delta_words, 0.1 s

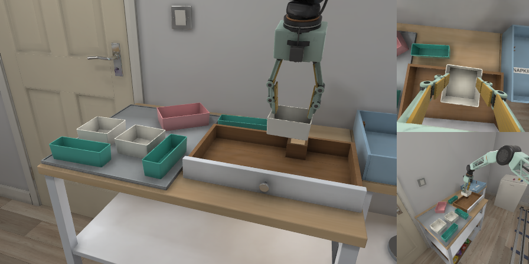R 272 330 865, 7 98 19, 92 1 -38, 94. Base. Camera 493, 0 43 90, 100 1 0

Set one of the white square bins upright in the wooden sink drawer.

R right 49 up 1 near 24 ccw 1 tipright 1 B500500500
